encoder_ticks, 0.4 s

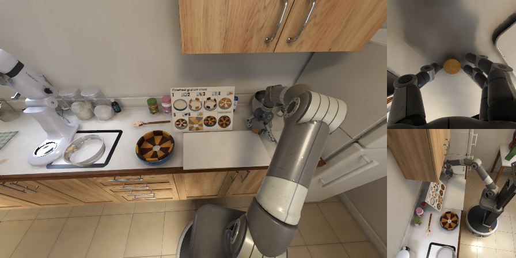R joints 19 43 11 76 -29 72 94, 699 -142 36, 0 0 -100, -52 -85 0, 56, tips 0 -41 176, 30 39 178, 0 39 178, -30 124 158. Torso joints 740. Base. Head 11 47. Camera 18 171 694, 67 13 -73, 18 -98 0
2269,2540,2173,2913,1723,2872,3116,56,0,-41,176,30,39,178,0,39,178,-30,124,158,740,0,0,2048,2169,2584

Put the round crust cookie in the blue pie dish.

2268,2546,2172,2911,1725,2867,3117,57,0,-41,176,30,40,179,0,39,178,-30,125,157,740,0,0,2048,2168,2584
